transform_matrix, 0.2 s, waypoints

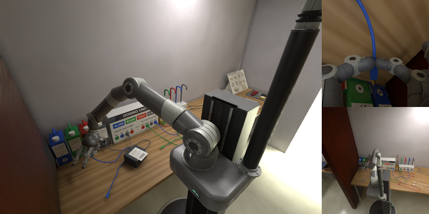R 445 -565 83, 33 15 -93, 71 62 35, 0, tips 0 -14 158, 30 95 176, 0 9 161, -30 108 171. Base. Camera 448 278 841, -50 -72 -48, -82 58 -1
matrix: -0.626 0.705 0.333 0.445 0.773 0.617 0.146 -0.565 -0.102 0.349 -0.932 0.083; gripper: 0.000; thumb: 0.000 -0.014 0.158; index: 0.030 0.095 0.176; middle: 0.000 0.009 0.161; ring: -0.030 0.108 0.171
base: 0.000 0.000 0.000

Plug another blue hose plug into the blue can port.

matrix: -0.459 0.781 0.423 0.457 0.883 0.455 0.117 -0.564 -0.101 0.427 -0.899 0.084; thumb: 0.000 0.002 0.148; index: 0.030 0.096 0.175; middle: 0.000 -0.017 0.142; ring: -0.030 0.108 0.170
